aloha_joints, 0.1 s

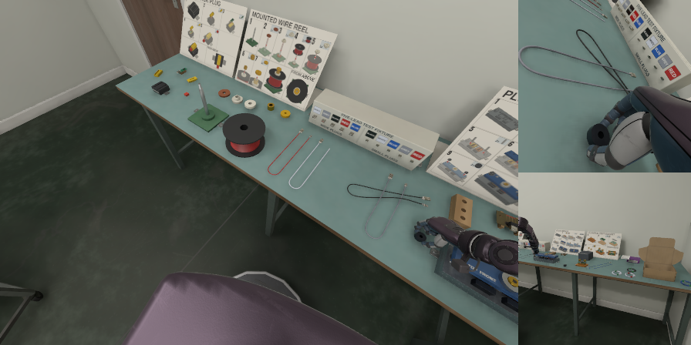R joints 71 74 -110 91 102 -17 -27, 450 -344 15, 0 0 -100, 86 52 0, 14, tips 13 21 104, 13 57 105, 5 37 63, -8 34 55, -18 33 50. Torso joints 691. Base. Camera 115 25 599, 51 22 -83, 40 -92 0
[1.243, 1.286, -1.921, 1.596, 1.787, -0.291, -0.478, 0.17, 0.013, 0.021, 0.104, 0.013, 0.057, 0.105, 0.005, 0.037, 0.063, -0.008, 0.034, 0.055, -0.018, 0.033, 0.050, 0.691, 0.000, 0.000, 0.000]

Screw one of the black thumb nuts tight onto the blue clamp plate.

[1.243, 1.286, -1.920, 1.596, 1.788, -0.292, -0.478, 0.00, 0.014, 0.035, 0.100, 0.015, 0.044, 0.101, 0.005, 0.037, 0.060, -0.008, 0.034, 0.053, -0.017, 0.033, 0.049, 0.691, 0.000, 0.000, 0.000]
